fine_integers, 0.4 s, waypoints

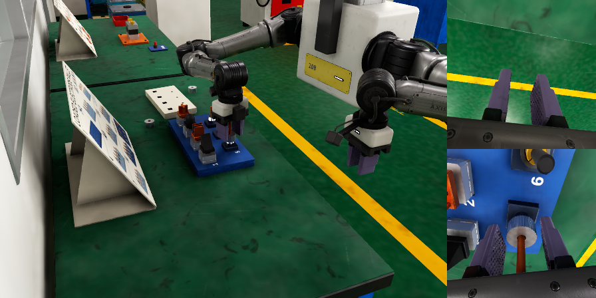R 433 1 76, 0 0 -100, -98 -18 0, 44. L 321 390 150, 0 0 -100, -14 -99 0, 27. Base. Camera 951 906 630, -42 -76 -51, -88 48 0
43254,119,7604,-24132,20025,9,4423,32148,38976,15023,31301,-2181,-65,2651,0,0,0

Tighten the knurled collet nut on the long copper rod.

43266,125,7615,-28897,12189,34,4423,32155,38977,15042,31302,-2180,-66,2651,-2,3,-1
